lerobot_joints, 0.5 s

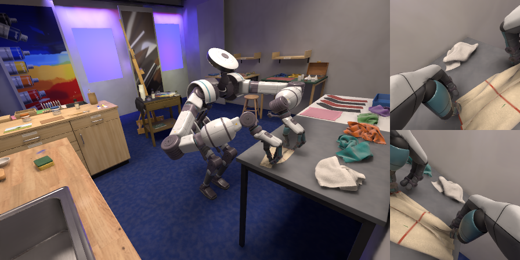R joints 78 57 -35 122 45 -76 39, 740 -269 846, 14 1 -99, 98 14 14, 0, tips 21 47 154, 30 62 155, 6 59 154. L joints 123 27 -89 110 52 -86 84, 741 -59 845, -2 0 -100, -100 0 2, 20, tips 21 -38 153, 30 -78 154, 5 -78 154. Torso joints 280. Base. Camera 1107 -1068 1407, -72 57 -41, 65 76 -8
{"right_j1.pos": 77.6, "right_j2.pos": 57.3, "right_j3.pos": -35.5, "right_j4.pos": 122.1, "right_j5.pos": 44.8, "right_j6.pos": -76.5, "right_j7.pos": 39.3, "right_grip.pos": 0, "right_thumb_x.pos": 20.5, "right_thumb_y.pos": 46.6, "right_thumb_z.pos": 154.2, "right_index_x.pos": 29.8, "right_index_y.pos": 62.4, "right_index_z.pos": 154.8, "right_middle_x.pos": 5.5, "right_middle_y.pos": 59.2, "right_middle_z.pos": 154.2, "left_j1.pos": 123.3, "left_j2.pos": 27.1, "left_j3.pos": -89.0, "left_j4.pos": 110.2, "left_j5.pos": 51.8, "left_j6.pos": -86.4, "left_j7.pos": 84.2, "left_grip.pos": 16, "left_thumb_x.pos": 21.2, "left_thumb_y.pos": -38.0, "left_thumb_z.pos": 153.0, "left_index_x.pos": 29.6, "left_index_y.pos": -77.8, "left_index_z.pos": 154.5, "left_middle_x.pos": 5.4, "left_middle_y.pos": -78.0, "left_middle_z.pos": 154.2, "t1.pos": 279.9, "forward.pos": 0.0, "left.pos": 0.0, "turn_left.pos": 0.0}

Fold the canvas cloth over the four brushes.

{"right_j1.pos": 77.0, "right_j2.pos": 57.7, "right_j3.pos": -35.3, "right_j4.pos": 122.6, "right_j5.pos": 44.4, "right_j6.pos": -75.9, "right_j7.pos": 39.6, "right_grip.pos": 0, "right_thumb_x.pos": 23.6, "right_thumb_y.pos": 67.7, "right_thumb_z.pos": 147.2, "right_index_x.pos": 28.9, "right_index_y.pos": 49.0, "right_index_z.pos": 150.3, "right_middle_x.pos": 6.2, "right_middle_y.pos": 55.2, "right_middle_z.pos": 152.0, "left_j1.pos": 123.3, "left_j2.pos": 27.0, "left_j3.pos": -89.0, "left_j4.pos": 110.2, "left_j5.pos": 51.7, "left_j6.pos": -86.6, "left_j7.pos": 84.5, "left_grip.pos": 15, "left_thumb_x.pos": 21.2, "left_thumb_y.pos": -40.5, "left_thumb_z.pos": 152.5, "left_index_x.pos": 29.6, "left_index_y.pos": -76.3, "left_index_z.pos": 154.0, "left_middle_x.pos": 5.4, "left_middle_y.pos": -77.6, "left_middle_z.pos": 154.3, "t1.pos": 279.9, "forward.pos": 0.0, "left.pos": 0.0, "turn_left.pos": 0.0}
